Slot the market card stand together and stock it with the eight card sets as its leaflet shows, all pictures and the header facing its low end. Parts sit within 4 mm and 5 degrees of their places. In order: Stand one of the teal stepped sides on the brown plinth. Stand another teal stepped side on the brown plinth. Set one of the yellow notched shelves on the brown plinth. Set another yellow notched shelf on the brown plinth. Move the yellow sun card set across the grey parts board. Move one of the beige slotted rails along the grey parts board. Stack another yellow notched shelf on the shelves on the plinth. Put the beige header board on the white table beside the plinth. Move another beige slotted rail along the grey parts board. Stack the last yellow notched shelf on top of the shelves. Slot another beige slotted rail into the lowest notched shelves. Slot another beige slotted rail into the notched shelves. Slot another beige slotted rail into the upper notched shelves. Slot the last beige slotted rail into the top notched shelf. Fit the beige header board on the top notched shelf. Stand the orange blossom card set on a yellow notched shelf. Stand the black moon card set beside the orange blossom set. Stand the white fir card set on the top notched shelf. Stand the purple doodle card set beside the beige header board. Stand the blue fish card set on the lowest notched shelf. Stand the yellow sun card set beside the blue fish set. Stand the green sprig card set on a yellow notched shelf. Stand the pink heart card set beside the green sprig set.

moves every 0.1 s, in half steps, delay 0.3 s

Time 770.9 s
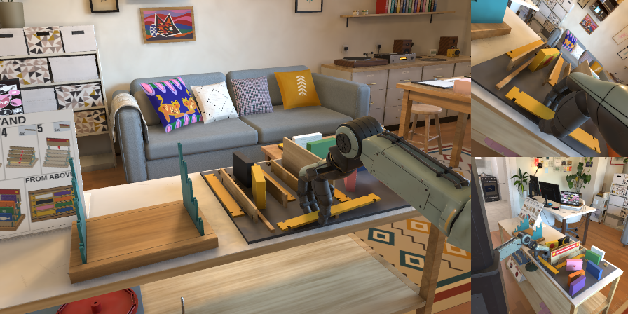C520 R542608445505600506466496594029t520527649i531575650m508576650r487548580e591563338

Rt501515497i499496498m500493498r500500496
Rt501514497i499494498
Rt501514497i499492498m500493498r500500496
Rr500500497
Ri499493498r500500497
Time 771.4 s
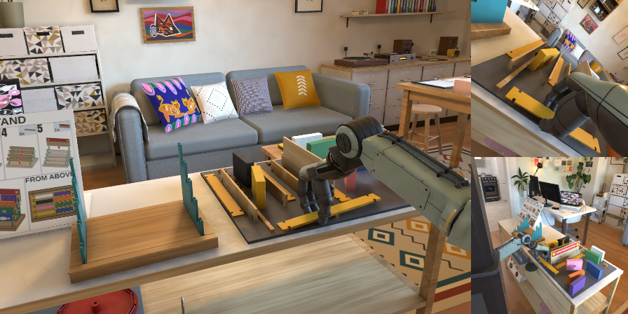C520 R542608445505600506466496594026t520529649i531575650m508575650r487548577e591563338

Rr500501497
hold
R500498500r500501497
R500490500
R500480500r500501497
